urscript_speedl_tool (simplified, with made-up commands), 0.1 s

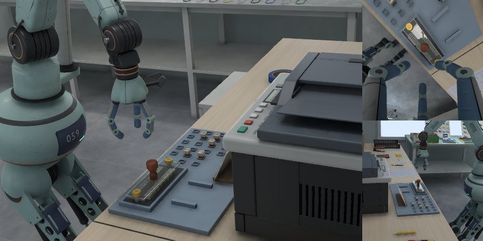R -177 612 1286, -1 100 1, -12 0 -99, 60, tips 0 -38 146, 33 19 147, -33 19 147. Base. Camera 811, -4 42 91, 100 9 0

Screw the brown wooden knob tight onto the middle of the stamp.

halt
